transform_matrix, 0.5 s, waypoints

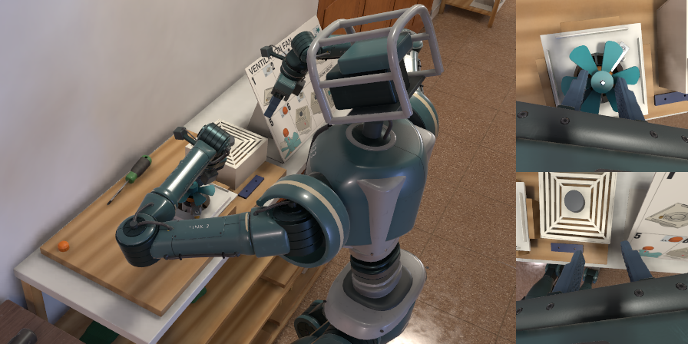R 412 -227 215, 33 13 -93, 36 -93 0, 52. L 437 74 127, 39 -11 -91, -26 -97 0, 39. Base. Camera -382 1054 1220, 42 -65 -63, -81 -58 6
right matrix: 0.872 0.359 0.332 0.412 0.336 -0.933 0.126 -0.227 0.355 0.001 -0.935 0.215; gripper: 0.052
left matrix: 0.883 -0.257 0.393 0.437 -0.233 -0.966 -0.109 0.074 0.407 0.005 -0.913 0.127; gripper: 0.039
base: 0.000 0.000 0.000

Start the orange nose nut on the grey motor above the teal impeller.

right matrix: 0.871 0.364 0.330 0.412 0.341 -0.931 0.128 -0.227 0.354 0.001 -0.935 0.215
left matrix: 0.883 -0.268 0.387 0.438 -0.242 -0.963 -0.115 0.075 0.403 0.008 -0.915 0.138; gripper: 0.044
